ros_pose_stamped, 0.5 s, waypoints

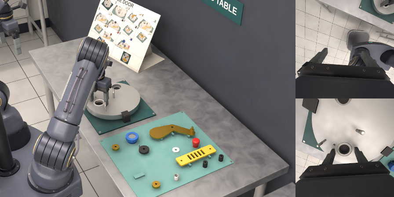R 448 66 51, 0 0 -100, 34 -94 0, 62. L 219 312 309, 0 0 -100, 0 -100 0, 110. Base. Camera -436 -1137 1172, 56 57 -60, 72 -70 1
right_pose: {position: {x: 0.4483, y: 0.0660, z: 0.0512}, orientation: {x: 0.985, y: 0.175, z: 0.002, w: 0.000}}
right_gripper: {position: 0.0621}
left_pose: {position: {x: 0.2186, y: 0.3125, z: 0.3088}, orientation: {x: 1.000, y: 0.000, z: -0.001, w: 0.000}}
left_gripper: {position: 0.1100}
base: {forward: 0.0000, left: 0.0000, turn_left: 0.000}

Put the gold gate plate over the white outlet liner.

right_pose: {position: {x: 0.4542, y: 0.0530, z: 0.0770}, orientation: {x: 0.992, y: 0.125, z: 0.000, w: 0.002}}
right_gripper: {position: 0.0461}
left_pose: {position: {x: 0.2186, y: 0.3126, z: 0.3086}, orientation: {x: 1.000, y: 0.000, z: -0.001, w: 0.000}}
base: {forward: 0.0001, left: 0.0001, turn_left: 0.000}
